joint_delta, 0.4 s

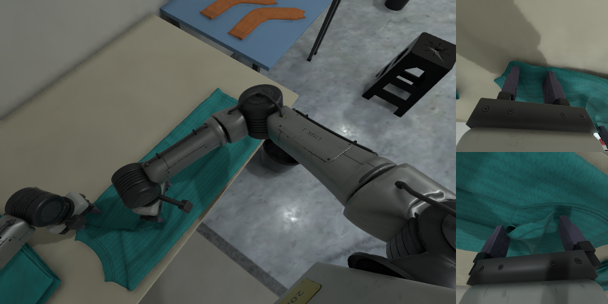R joints 67 10 -91 100 67 -89 44, 413 54 51, 0 0 -100, -71 70 0, 90. L joints 72 46 -96 96 75 -73 -114, 518 255 17, 0 0 -100, 23 -97 0, 44. Torso joints 328. Base. Head -37 66. Camera 207 -36 654, 32 -24 -92, -60 -80 0

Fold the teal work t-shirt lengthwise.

R481508487500479515499500 L500500499500500500500499 B500500500
